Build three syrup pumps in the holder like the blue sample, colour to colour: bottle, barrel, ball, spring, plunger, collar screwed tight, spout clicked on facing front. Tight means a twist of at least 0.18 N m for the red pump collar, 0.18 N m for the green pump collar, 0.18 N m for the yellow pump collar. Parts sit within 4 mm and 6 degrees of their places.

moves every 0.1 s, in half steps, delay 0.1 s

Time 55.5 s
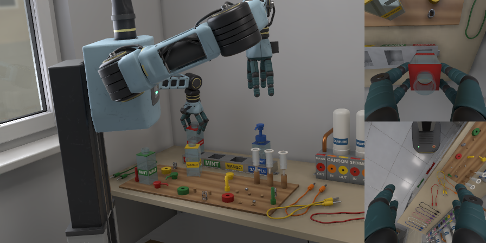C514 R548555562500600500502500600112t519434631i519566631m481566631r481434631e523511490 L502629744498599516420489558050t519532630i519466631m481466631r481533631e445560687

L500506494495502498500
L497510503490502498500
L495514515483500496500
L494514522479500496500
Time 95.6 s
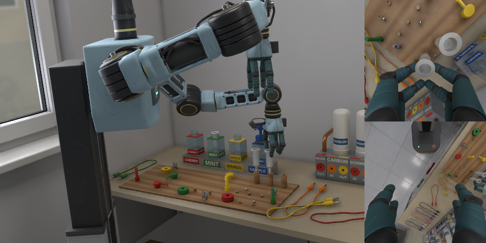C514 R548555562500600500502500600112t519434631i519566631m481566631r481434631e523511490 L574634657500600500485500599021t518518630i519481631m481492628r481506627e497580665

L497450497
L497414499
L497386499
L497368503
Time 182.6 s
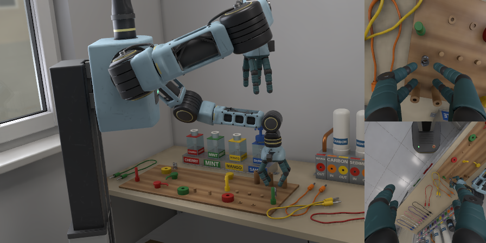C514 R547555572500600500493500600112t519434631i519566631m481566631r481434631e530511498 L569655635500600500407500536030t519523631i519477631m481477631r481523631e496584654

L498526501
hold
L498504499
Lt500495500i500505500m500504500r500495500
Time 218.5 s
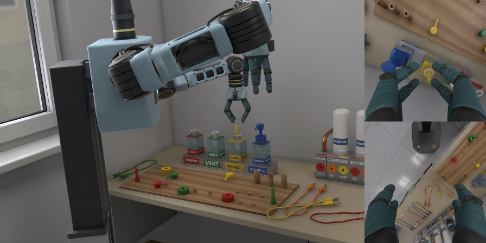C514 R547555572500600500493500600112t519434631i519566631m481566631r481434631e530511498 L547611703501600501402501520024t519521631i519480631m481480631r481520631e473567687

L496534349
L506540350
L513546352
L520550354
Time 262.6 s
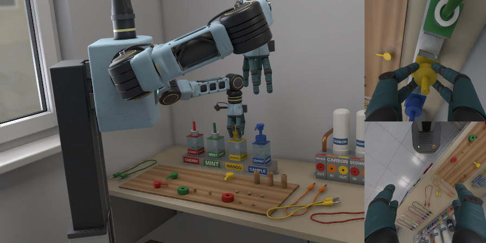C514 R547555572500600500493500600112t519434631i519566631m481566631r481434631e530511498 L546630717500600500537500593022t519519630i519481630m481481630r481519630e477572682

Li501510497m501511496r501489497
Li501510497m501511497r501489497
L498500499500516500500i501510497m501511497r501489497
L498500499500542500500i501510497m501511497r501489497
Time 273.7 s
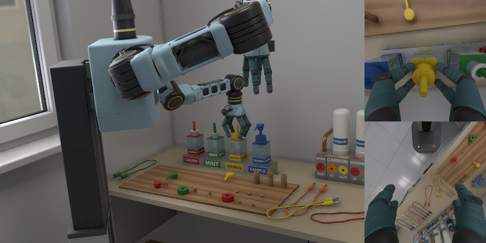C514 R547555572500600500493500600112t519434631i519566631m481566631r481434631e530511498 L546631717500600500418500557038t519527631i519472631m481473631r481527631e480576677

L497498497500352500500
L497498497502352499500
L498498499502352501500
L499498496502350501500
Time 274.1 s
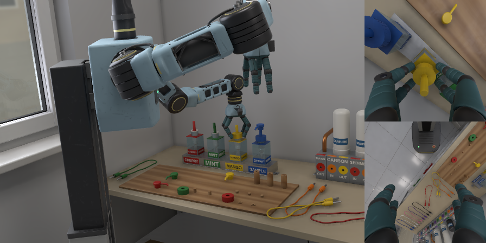C514 R547555572500600500493500600112t519434631i519566631m481566631r481434631e530511498 L546631717500600499402500478038t519527631i519472631m481473631r481527631e483579674

L499498496500350500500
L499498496500352500500
L497498497500352500500
L497498497501352502500
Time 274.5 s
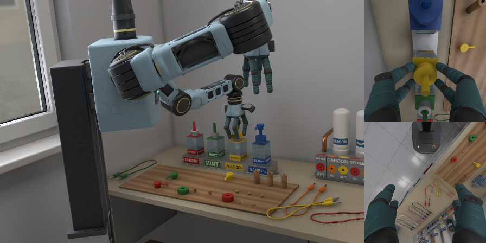C514 R547555572500600500493500600112t519434631i519566631m481566631r481434631e530511498 L546631717500600499450500413038t519527631i519472631m481473631r481527631e486581669

L497498497501352502500
L499498496501352502500
L499496498502352501500
L499498496502350501500
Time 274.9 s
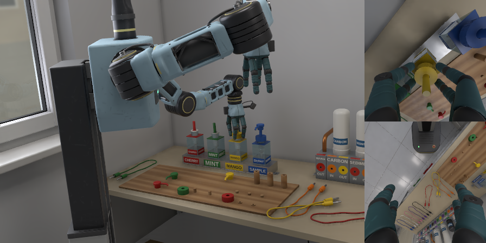C514 R547555572500600500493500600112t519434631i519566631m481566631r481434631e530511498 L546631717500600499530499404038t519527631i519472631m481473631r481527631e490582665

L497498497502350501500
L497498497501352502500t500489500i500511500m500511500r500489500
L497498497501352502500t500498500i500505499m500504499r500496499
L499498496501376502500t500497500i500504500m500503500r500497500
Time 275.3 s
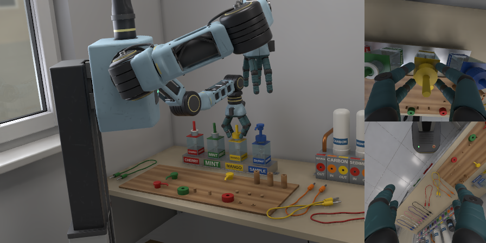C514 R547555572500600500493500600112t519434631i519566631m481566631r481434631e530511498 L546631717500600500590500457035t519525631i519474631m481474631r481526631e494582660

L499498496501420502500i500505500r500496500
Lt500497500i500503500m500503500r500497500
L498498499502486499500t500493498i500510497m500510497r500490497
L498498499502520499500t500489497i500515495m500516495r500485495
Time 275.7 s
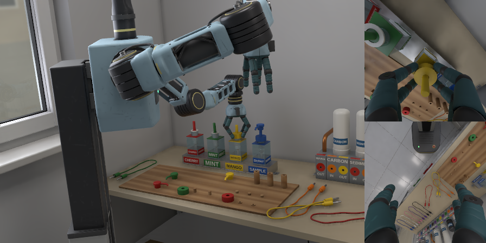C514 R547555572500600500493500600112t519434631i519566631m481566631r481434631e530511498 L546631717500600500599500510027t519523631i519479631m481478631r481521631e498581657

L498498499502566499500t500489497i500517494m500516495r500484494
L498498499500606500500i500516494m500514495
L497498497500632500500t499491497
L497498497499640498500
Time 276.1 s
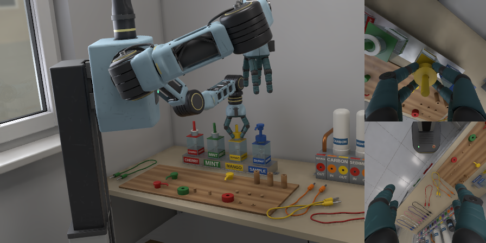C514 R547555572500600500493500600112t519434631i519566631m481566631r481434631e530511498 L546631717500600500599500484023t519520630i519480631m481482630r481519630e496582658

L495498497499644498500
L498498499499644498500
L498498499500644500500
L498498499500644500500
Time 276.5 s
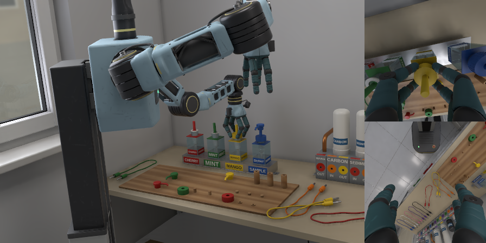C514 R547555572500600500493500600112t519434631i519566631m481566631r481434631e530511498 L546631717500600500559500419023t519520630i519480631m481482630r481519630e492583662

L497498497498644501500
L497498497498644499500
L495498497498644499500
L498498499499644498500
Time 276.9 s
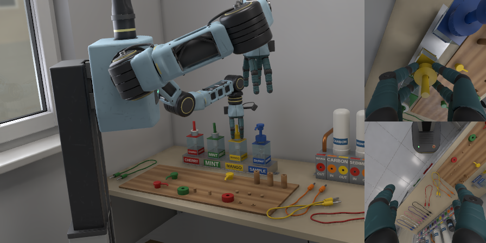C514 R547555572500600500493500600112t519434631i519566631m481566631r481434631e530511498 L546631717500600500483500401023t519520630i519480631m481482630r481519630e488582666

L497498497500644500500
L497498497500644500500
L497498497500644500500
L496498499498644501500
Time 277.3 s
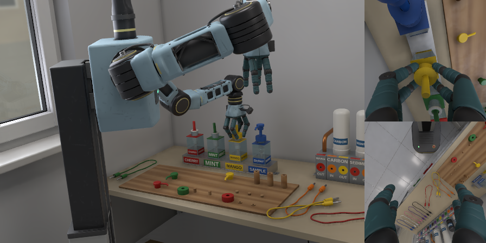C514 R547555572500600500493500600112t519434631i519566631m481566631r481434631e530511498 L546631717500600500417500444023t519520630i519480631m481482630r481519630e484581671

L496498499498644501500
L496498499498644501500
L497498497499644498500
L497498497500644500500
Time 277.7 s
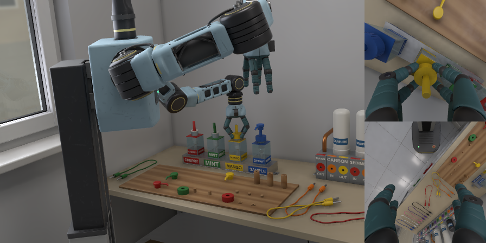C514 R547555572500600500493500600112t519434631i519566631m481566631r481434631e530511498 L546631717500600500402500520023t519520630i519480631m481482630r481519630e482578675

L497498497500646500500
L497498497500646500500
L496498499498644501500
L496498499500644500500
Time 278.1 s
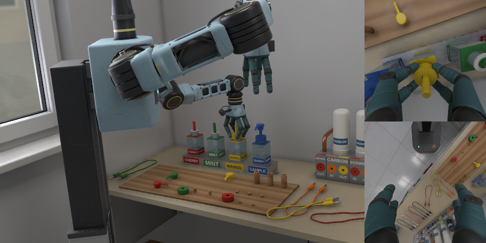C514 R547555572500600500493500600112t519434631i519566631m481566631r481434631e530511498 L546632717500600500446500584023t519520630i519480631m481482630r481519630e479575679

L498498499500644500500
L497500497500644500500
L498498499500646500500i500516494m500512497
L496498499500622500500
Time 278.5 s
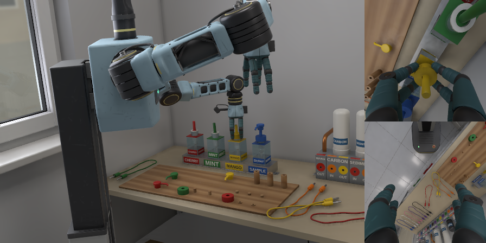C514 R547555572500600500493500600112t519434631i519566631m481566631r481434631e530511498 L546632717500600500522500597021t520518630i519481630m481483629r481519630e478572682

L496498499500580500500
L496498499500542500500i500517493m500510496r500484494
Lt498496499i500514495m500513495r500484495
hold
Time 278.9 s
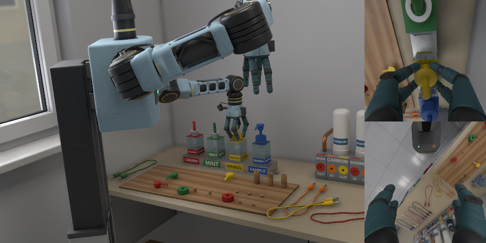C514 R547555572500600500493500600112t519434631i519566631m481566631r481434631e530511498 L546632717500600500568500574016t521516629i519483630m481482631r481521631e477570683

hold
Li501513495r501481493
hold
hold
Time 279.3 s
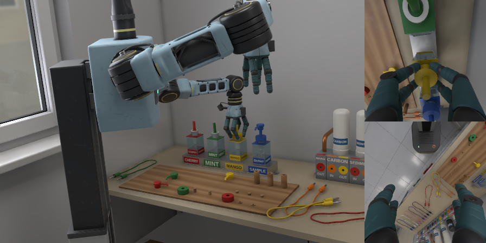C514 R547555572500600500493500600112t519434631i519566631m481566631r481434631e530511498 L546632717500600500569500572016t521516629i519483630m481482630r481522631e477570683

Lt499498499i501508497m501508497r501489496
Lt500499500i500501500m500501500r500498500
Lt500502500i500498500m500498500r500502500
Lt499504500i500496500m500496500r500504500
Lt499509501i500493500m500494500r500506500
Lt499510501i500492500m500493500r500507500
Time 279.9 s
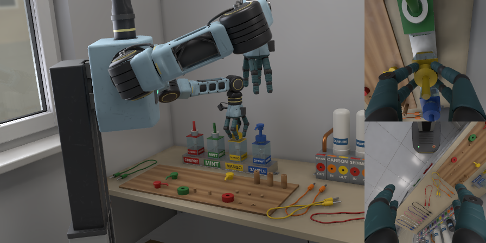C514 R547555572500600500493500600112t519434631i519566631m481566631r481434631e530511498 L546632717500600500570500572022t521518630i519480630m481478631r481525631e477570683

Lt498509501i500494501m500493500r500502500
Lt498504501m500497500
L497484497
L497454497
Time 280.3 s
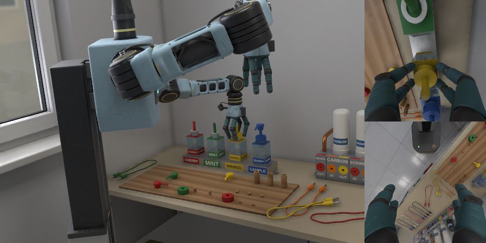C514 R547555572500600500493500600112t519434631i519566631m481566631r481434631e530511498 L546632717499600500570500571038t519527631i519474631m481472631r481528631e477570684

L498420494499498498500t500502500i500498500m500499500r500501500
L496394487499490498500
L490394467500480500500i500498500e483488513
L481426432500468500500e471508502
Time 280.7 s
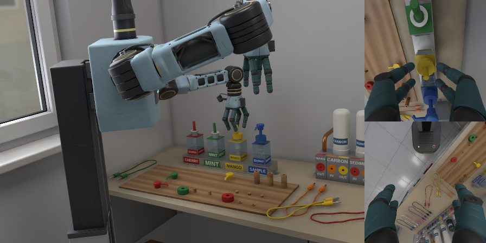C514 R547555572500600500493500600112t519434631i519566631m481566631r481434631e530511498 L546620716500600500568500573041t519529631i519472631m481472631r481528631e475568686

L475464403501458502500
L471498385498452501500
L470518380498450501500e457530490
L467532378498450501500e460532485
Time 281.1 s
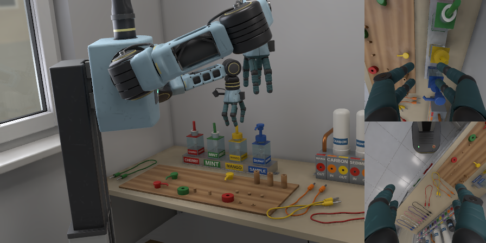C514 R547555572500600500493500600112t519434631i519566631m481566631r481434631e530511498 L543614702500600501551499586042t519529631i519471631m481471631r481529631e469570686

L467540378498448501500
L469546378498448501500
L470550380498448501500
L470552382498448501500
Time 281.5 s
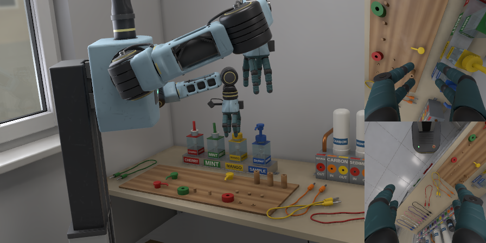C514 R547555572500600500493500600112t519434631i519566631m481566631r481434631e530511498 L538620683500600501524499597042t519529631i519471631m481471631r481529631e463576683

L471554383498450501500
L471556385498450501500
L472556387498450501500
L474558387498450501500e484552434
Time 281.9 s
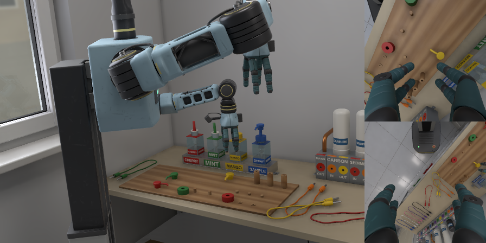C514 R547555572500600500493500600112t519434631i519566631m481566631r481434631e530511498 L534629665500600501496499600042t519529631i519471631m481471631r481529631e459584675

L472560387500450500500
L472564389500450500500
L474568393500450500500
L475572397499450498500
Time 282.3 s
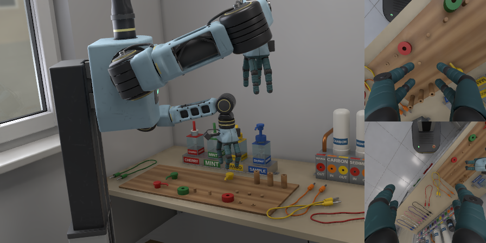C514 R547555572500600500493500600112t519434631i519566631m481566631r481434631e530511498 L530639647499600500469499595042t519529631i519471631m481471631r481529631e456592665

L478572406499452498500
L480568427499458498500
L486554448500468500500
L491534469
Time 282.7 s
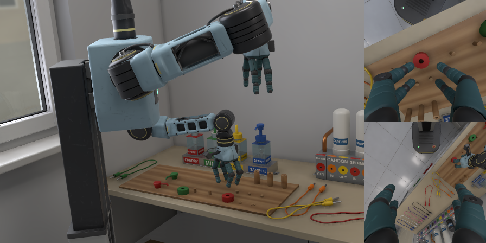C514 R547555572500600500493500600112t519434631i519566631m481566631r481434631e530511498 L527651633500600500445500584042t519529631i519471631m481471631r481529631e453597654

hold
hold
hold
L498500501
L498502501
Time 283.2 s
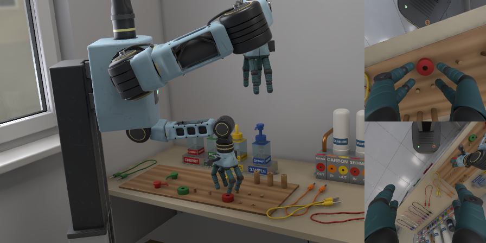C514 R547555572500600500493500600112t519434631i519566631m481566631r481434631e530511498 L526654630499600500441499581042t519529631i519471631m481471631r481529631e452598651

L498518499
L498540499499500498500
L497550497
L498546499
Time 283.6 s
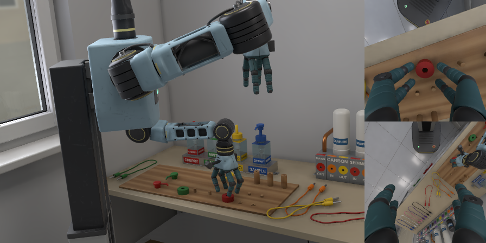C514 R547555572500600500493500600112t519434631i519566631m481566631r481434631e530511498 L526658630500600500441500581042t519529631i519471631m481471631r481529631e452598650

L498530499
L498516499
hold
Lt500497500i500503500m500503500r500497500
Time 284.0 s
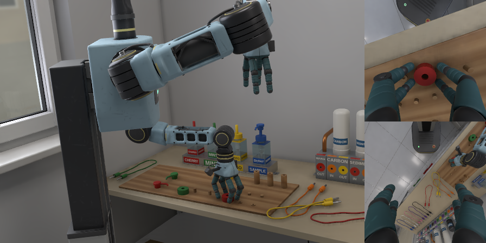C514 R547555572500600500493500600112t519434631i519566631m481566631r481434631e530511498 L526663630500600500441500581042t519529631i519471631m481471631r481529631e452598650

Lt500488500i500512500m500511500r500488500
Lm500511500
Lt500499500i500502500m500502500r500498500
Lt500497499i500506498m500506498r500494498
